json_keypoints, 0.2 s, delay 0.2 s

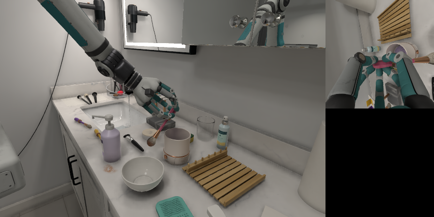R 586 -156 198, 59 -51 -63, 11 82 -57, 15, tips 0 -20 146, 22 -8 145, 7 15 144, -7 8 146, -19 -5 145. Base. Camera 136 -526 415, 69 64 -34, 68 -73 2
{"arm": {"points": [515.0, -94.4, 273.1, 583.9, -170.1, 208.1, 587.7, -141.2, 188.1], "thumb": [0.0, -20.4, 145.7], "index": [22.4, -8.2, 145.4], "middle": [7.0, 14.6, 144.2], "ring": [-6.6, 8.2, 146.3], "little": [-19.1, -5.1, 144.6]}, "base": [0.0, 0.0, 0.000]}

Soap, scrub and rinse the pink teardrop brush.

{"arm": {"points": [472.6, -194.9, 256.5, 535.3, -272.7, 189.2, 535.2, -257.7, 175.0], "thumb": [-2.0, -5.7, 137.0], "index": [5.4, 5.8, 134.4], "middle": [10.9, -2.4, 138.2], "ring": [-0.6, -11.8, 133.3], "little": [-2.5, -1.5, 134.7]}}
